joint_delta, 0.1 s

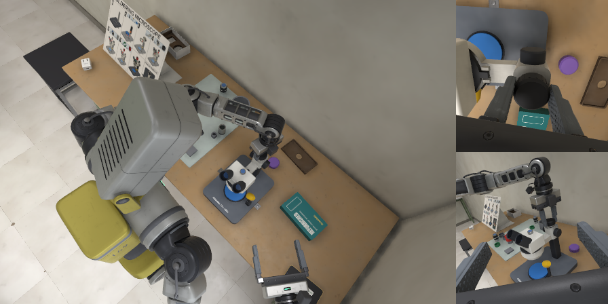R joints 122 140 -113 122 -29 73 -77, 253 -348 360, 55 83 -7, 83 -56 -1, 110. L joints 82 -7 -82 57 -101 93 147, 489 -82 213, 0 0 -100, 99 -10 0, 41. Torso joints 454. Base. Camera 45 -296 1170, 33 28 -90, 75 -65 7

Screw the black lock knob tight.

L507502487502513492232490 B500500500
